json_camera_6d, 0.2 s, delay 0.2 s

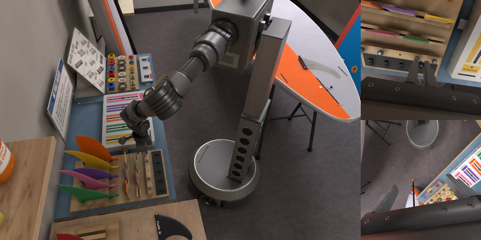R 108 -594 1375, 1 69 73, -47 65 -60, 110. L -173 160 1255, 2 68 73, -12 -72 68, 13. Base. Camera 1105, -1 -68 -73
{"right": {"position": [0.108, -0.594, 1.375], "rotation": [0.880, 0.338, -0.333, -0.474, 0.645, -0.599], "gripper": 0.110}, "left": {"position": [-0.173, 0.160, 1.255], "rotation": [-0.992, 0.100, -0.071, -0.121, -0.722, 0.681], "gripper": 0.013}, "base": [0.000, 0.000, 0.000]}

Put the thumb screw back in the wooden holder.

{"right": {"position": [0.108, -0.594, 1.376], "rotation": [0.880, 0.338, -0.333, -0.474, 0.645, -0.599], "gripper": 0.110}, "left": {"position": [-0.159, 0.192, 1.229], "rotation": [-0.987, -0.105, 0.123, 0.160, -0.720, 0.675], "gripper": 0.000}, "base": [0.000, 0.000, 0.000]}
